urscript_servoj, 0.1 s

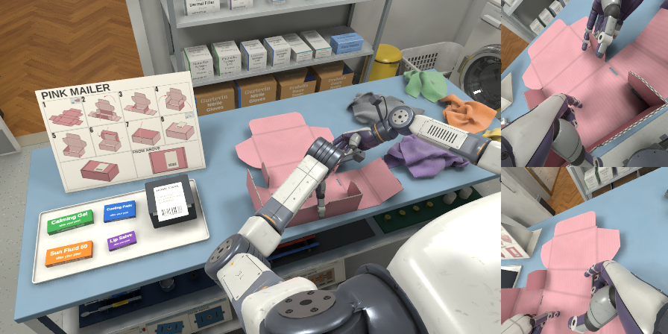R joints 44 39 -54 65 101 -52 35, 613 -167 70, -27 85 -45, 85 -1 -53, 55, tips 15 1 124, 19 99 125, 6 44 74, -10 40 66, -21 39 59. L joints 41 5 -60 82 25 -91 54, 499 -47 36, -37 2 -93, -93 7 37, 69, tips 14 9 122, 16 -106 123, 6 -44 75, -10 -40 66, -22 -39 60. Torso joints 821. Base. Camera -1 325 833, 64 -23 -74, -33 -94 1
servoj([0.7730, 0.6726, -0.9451, 1.1378, 1.7658, -0.9050, 0.6074]) # right
rq_move(110) # right
set_thumb([0.015, 0.001, 0.124]) # right
set_index([0.019, 0.099, 0.125]) # right
set_middle([0.006, 0.044, 0.074]) # right
set_ring([-0.010, 0.040, 0.066]) # right
set_little([-0.021, 0.039, 0.059]) # right
servoj([0.7213, 0.0812, -1.0426, 1.4357, 0.4430, -1.5874, 0.9388]) # left
rq_move(72) # left
set_thumb([0.014, 0.009, 0.122]) # left
set_index([0.016, -0.106, 0.123]) # left
set_middle([0.006, -0.044, 0.075]) # left
set_ring([-0.010, -0.040, 0.066]) # left
set_little([-0.022, -0.039, 0.060]) # left
set_torso([0.821])
set_base([0.000, 0.000, 0.0000])

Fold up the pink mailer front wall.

servoj([0.6993, 0.7341, -0.9144, 1.2618, 1.7826, -0.8384, 0.6392]) # right
rq_move(122) # right
set_index([0.014, 0.089, 0.126]) # right
servoj([0.7198, 0.0696, -1.0428, 1.3751, 0.4648, -1.5807, 0.9171]) # left
rq_move(71) # left
set_thumb([0.014, 0.008, 0.122]) # left
set_index([0.017, -0.109, 0.122]) # left
set_ring([-0.010, -0.041, 0.066]) # left
set_little([-0.021, -0.038, 0.060]) # left
set_torso([0.820])
set_base([0.000, 0.000, -0.0001])
